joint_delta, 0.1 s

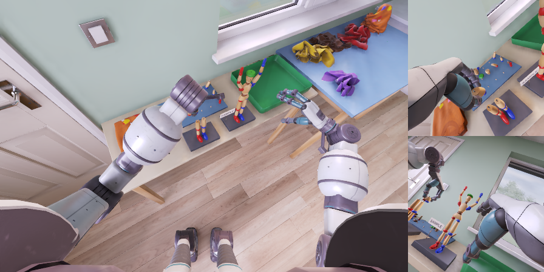R joints 9 21 21 89 116 -70 -88, 592 -353 899, 56 66 -50, 33 38 87, 119, tips 21 -14 152, 30 130 154, 6 130 154. L joints 31 19 -39 122 -4 -103 54, 573 55 921, 1 0 -100, -96 -26 -1, 22, tips 21 -36 153, 34 -78 154, 9 -78 154. Torso joints 546. Base. Camera 123 0 1506, 47 0 -88, 1 -100 0

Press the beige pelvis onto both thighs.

R500500500500499501500500t500500500i500500500m500500500 L503486489521491463500486t502484496i499508497m500508497 B500500500
